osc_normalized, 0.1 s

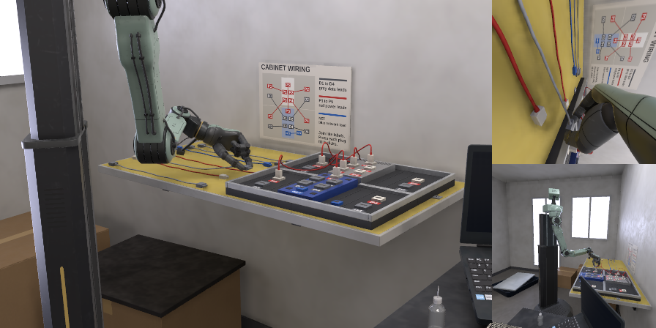R 395 399 50, 50 -63 -59, 79 61 2, 8, tips 19 37 148, 21 76 150, 9 52 79, -13 49 70. Base. Camera 111 -1481 531, 15 96 -24, 99 -16 -2

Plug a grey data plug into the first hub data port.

[0.057, -0.077, 0.048, 0.089, -0.011, -0.061, 1.00, 0.000, 0.010, -0.006, 0.003, -0.006, -0.006, 0.000, 0.007, -0.004, 0.000, 0.000, 0.000, 0.000, 0.000, 0.000]
